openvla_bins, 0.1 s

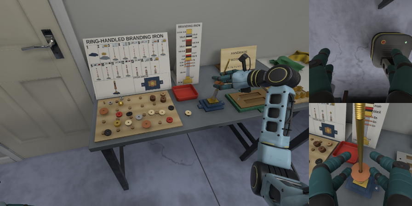R 288 -103 621, -45 -12 88, 84 -38 38, 34, tips 19 -25 131, 19 25 131, -19 26 131, -19 -26 131. L -403 337 390, 0 71 71, 98 -15 15, 112, tips 19 66 131, 19 -66 131, -19 -66 131, -19 66 131. Base. Head -12 45. Camera 1303, 0 -71 -71

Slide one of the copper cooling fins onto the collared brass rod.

128 128 128 128 128 128 79 128 128 128 128 128 128 128 128 128 128 128 128 128 128 128 128 128 128 255 128 128 128 128 128 128 128 128 128 128 128 128 128 128 128 128 128
